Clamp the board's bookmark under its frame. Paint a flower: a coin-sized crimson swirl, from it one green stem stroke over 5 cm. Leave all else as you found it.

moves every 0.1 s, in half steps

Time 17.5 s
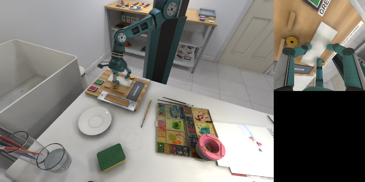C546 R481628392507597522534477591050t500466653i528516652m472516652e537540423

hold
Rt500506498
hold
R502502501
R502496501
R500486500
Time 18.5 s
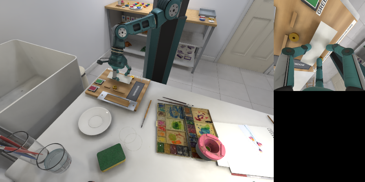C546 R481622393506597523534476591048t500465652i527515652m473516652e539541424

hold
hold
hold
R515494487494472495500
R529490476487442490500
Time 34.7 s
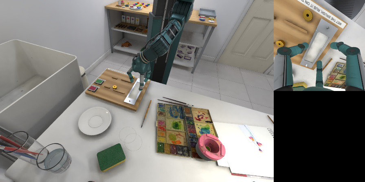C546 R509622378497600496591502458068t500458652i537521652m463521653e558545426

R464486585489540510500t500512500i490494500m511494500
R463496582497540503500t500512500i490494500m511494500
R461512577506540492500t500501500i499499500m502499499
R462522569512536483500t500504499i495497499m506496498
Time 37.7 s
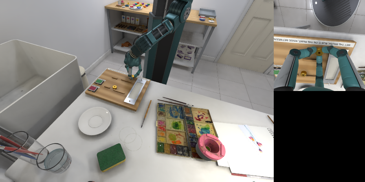C546 R499628399500600500570500429019t500482651i515509652m485509651e556545429

R516468494500460500500
R523472493500442500500
R528480491500430500500
R529488489500422500500
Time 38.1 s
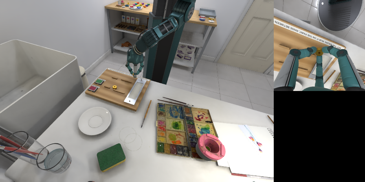C546 R503623397500600500592500460019t500482651i515509652m485509651e563546436

R530492487500420500500
R532496488500418500500
R532500488498418499500
R532504488498420499500
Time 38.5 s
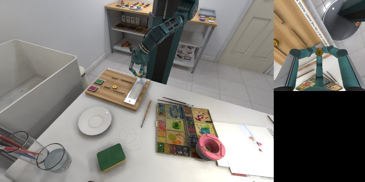C546 R510622394500600500598500518019t500482651i515509652m485509651e571545444

R529506489499424502500
R518510495499450502500
R505512498
R500512500
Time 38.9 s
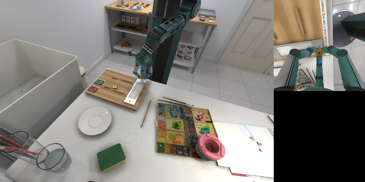C546 R514623393499600500586501552019t500482651i515509652m485509651e574545446

R498508499
hold
Ri481490489m519490489
R502500501i481490489m519490489
Ri480490489m519490489
Ri480490489m519490489
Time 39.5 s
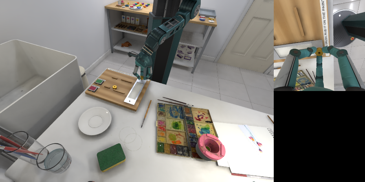C546 R514625393500600500586500551019t500482651i515509652m485509651e573545446

R499500502i480490489m519490489
Ri480490488m519491489
R499504502i480490488m519491489
R500508500i480491488m519491489
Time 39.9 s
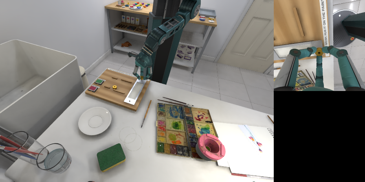C546 R514625393500600500586500551019t500482651i515509652m485509651e573545446

R500510500i480491488m519491489
R500510500i480491488m519491489
R500512500i480491489m519491489
R500512500i480491489m519491489
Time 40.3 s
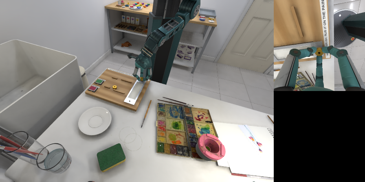C546 R514628393500600500586500551019t500482651i515509651m485509651e573545445

R500508500i480491489m519491489
Ri480491489m519491489
Ri480491489m519491489
Ri480491489m519491489
R502502501501504498500i480491489m519491489
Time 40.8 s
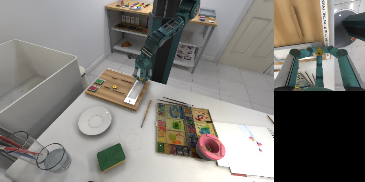C546 R514628393500600500586500551019t500482652i515509651m485509651e573545445

R502502501501526498500i480491489m519491489
R502502501500552500500i480491489m519491489
R502502501500568500500i480491489m519491489
R502502501500584500500i480491489m519491489
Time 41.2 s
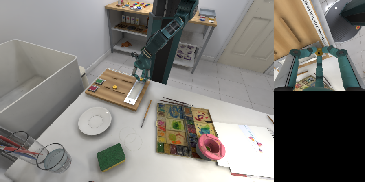C546 R514628393500600499599500516019t500482652i515508651m485509651e570545444

R502502501502602501500i480491489m519491489
R502500501502614501500i480492489m519491489
R500500500502618501500i481492489m520491489
R500500500501618498500i481492489m520491489
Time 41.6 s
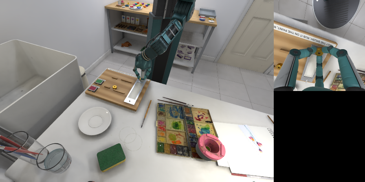C546 R514628393499600500580500440019t500482652i515508651m485509651e563546435

R500500500501618498500i480492489m520491489
R500500500501618498500i480492489m520491489
R502500501503618499500i480492489m520491489
R502500501501618498500i480492489m520491489
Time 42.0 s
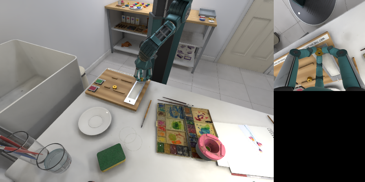C546 R514628393500600500508500400019t500482651i515508651m484509651e554544424

R501500503501618498500i480492489m520491489
R501500503501618498500i480492489m520491489
R502500501502618501500i480492489m520491489
R501500503502618501500i480492489m520491489
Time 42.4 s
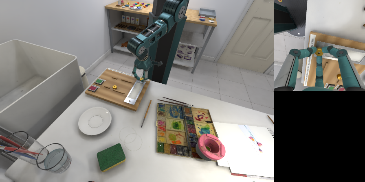C546 R514628393500600500430500428019t500482651i515509651m484509651e546542420

R501500503500618500500i480492489m520491489
R501500503498618499500i480492489m520491489
R501500503500618500500i480492489m520491489
R502498501500618500500i480492489m520491489
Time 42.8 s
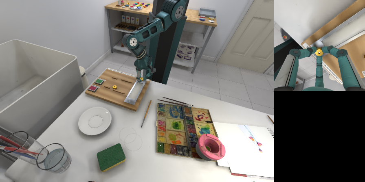C546 R513628393500600501400500505019t500482651i515509652m485509651e546543425

R502500501499618502500i480492489m520491489
R502500501499618502500i479492489m520491489
R502498501499618502500i479492489m520491489
R502498501499618502500i479492489m520491489
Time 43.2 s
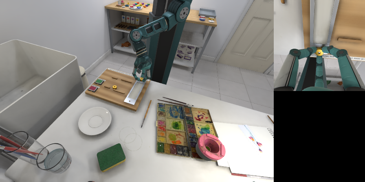C546 R514628393501600500437500578019t500482651i515509652m485509651e555545432

R502500501499618502500i479492488m520492489
R502498501501620503500i479492488m520492489
R502498501501620503500i479492488m520492489
R502498501500606504500i479492488m520492489
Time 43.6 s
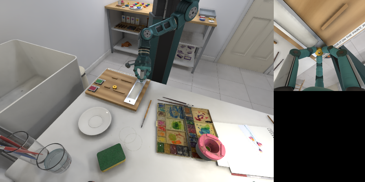C546 R514628393502600501516499599019t500482651i515509652m485509651e568546439

R502498501500586504500i479492488m520492489
R502498501501574503500i479492488m520492489
R502498501499562502500i479492488m520492489
R502498501498536504500i479492488m520492489
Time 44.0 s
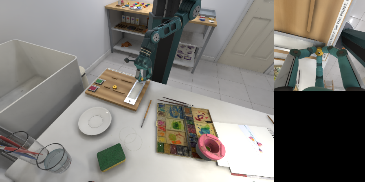C546 R514628393502600500561499579019t500482652i515509652m485509651e573545443

Ri479492488m520492489
Ri479492488m519492489
Ri479492488m519492489
R500498500501500503500t500509496i486495493m513495494
Rt500502499i496499499m503499499
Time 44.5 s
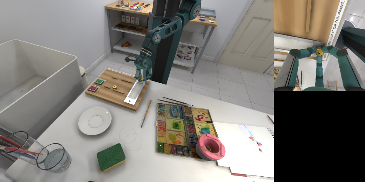C546 R514628393501600500563500577019t500482652i515509652m485509651e573545444

Rt500499500i501500500m499500500
Rt500499500i501501500m499501500
R500498500t500499500i501501500m498501500
Rt500498500i502501500m498501500
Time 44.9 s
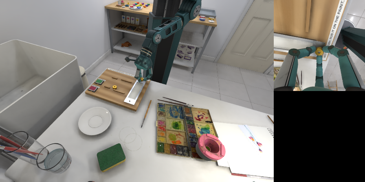C546 R514628393500600500563500577023t500479652i517510652m483510652e573545444

Rt500497500i503502500m497502500
Rt500497499i502501499
Rt500499500i503501500m498501500
Rt500499500m498501500
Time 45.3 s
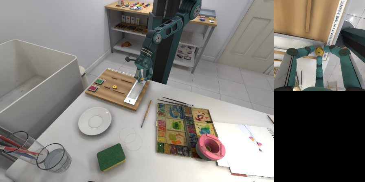C546 R514628393500600500563500578030t500476652i520512652m480511652e574545444

R500500500500492500500i502501501
R499500502500466500500m498501501
R499500502500442500500
R498500499500432500500t500499501
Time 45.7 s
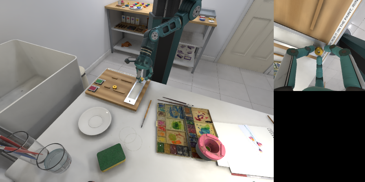C546 R514628393500600500540500592033t500476652i521512653m478512653e573545443

R498500499500414500500
R498500499500396500500
R496498498500384500500
R498500499500382500500
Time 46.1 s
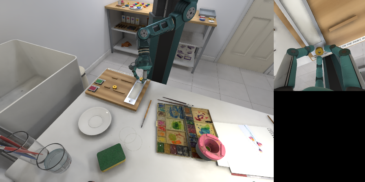C546 R514628393499600500467500594033t500475653i521512653m478513653e565546437

R498500499500382500500
R500500500501382498500
R500500500501380498500
R500500500501382498500
